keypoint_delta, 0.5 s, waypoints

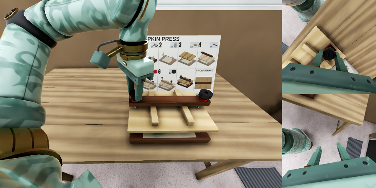R 393 208 -113, -2 91 42, 86 -20 47, 50. L -20 201 234, -1 100 0, -56 -1 83, 37. Base. Head 34 41. Camera 356, 0 66 75, 100 0 0

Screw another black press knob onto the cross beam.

R500500500 L500500500489500515510500484 B500500500 E499500
